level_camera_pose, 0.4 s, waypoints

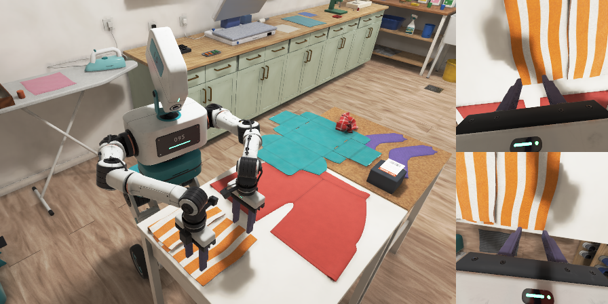R -73 865 610, 0 100 0, 71 0 -71, 55. L 80 865 760, 0 100 0, -70 -1 71, 55. Base. Camera 1099, 2 59 81, 100 -3 0
R482716402500600500571500429055 L520716440500600500430499571055 B500500500

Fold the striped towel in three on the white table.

R481716403500600500571500429055 L520716440500600500430500571055 B515500500
